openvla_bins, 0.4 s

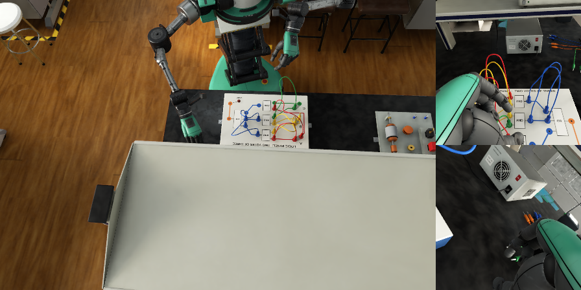R -86 -19 1430, 14 59 80, 39 71 -59, 19, tips 15 23 124, 15 70 125, 6 43 74, -10 40 66, -21 39 60. L 237 -340 1306, -44 48 76, -25 -88 41, 19, tips 15 -23 125, 15 -70 125, 6 -44 74, -10 -40 66, -21 -39 59. Base. Camera 1396, -8 -39 -92

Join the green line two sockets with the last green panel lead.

128 128 128 128 128 128 50 128 128 128 128 128 128 128 128 128 128 128 128 128 128 128 128 128 128 128 128 128 50 128 128 128 128 128 128 128 128 128 128 128 128 128 128 128 130 59 155
